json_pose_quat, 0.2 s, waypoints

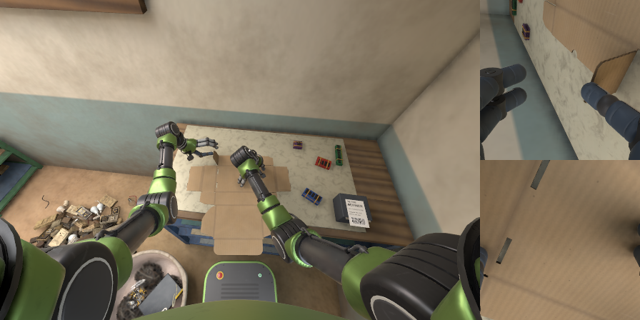R 565 -63 885, 0 1 -100, -58 82 1, 126, tips 0 -75 145, 12 74 147, -12 74 147. L 662 140 974, 15 -88 -45, -7 44 -89, 48, tips 0 28 144, 12 -37 146, -12 -37 146. Base. Head 0 56. Camera 100 2 1719, 56 0 -83, 0 -100 0
{"right": {"position": [0.565, -0.063, 0.885], "rotation": [0.004, -0.303, 0.953, 0.005], "gripper": 0.126, "thumb": [0.000, -0.075, 0.145], "index": [0.012, 0.074, 0.147], "middle": [-0.012, 0.074, 0.147]}, "left": {"position": [0.662, 0.140, 0.974], "rotation": [0.047, -0.068, 0.848, -0.523], "gripper": 0.048, "thumb": [0.000, 0.028, 0.144], "index": [0.012, -0.037, 0.146], "middle": [-0.012, -0.037, 0.146]}, "base": [0.000, 0.000, 0.000], "head": [0.000, 0.979]}

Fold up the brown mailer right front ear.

{"right": {"position": [0.563, -0.065, 0.872], "rotation": [0.000, -0.307, 0.952, -0.003], "gripper": 0.118, "thumb": [0.000, -0.074, 0.146], "index": [0.012, 0.069, 0.149], "middle": [-0.012, 0.069, 0.148]}, "left": {"position": [0.662, 0.094, 0.963], "rotation": [0.046, -0.071, 0.845, -0.528], "gripper": 0.058, "thumb": [0.000, 0.038, 0.146]}, "head": [0.002, 0.978]}
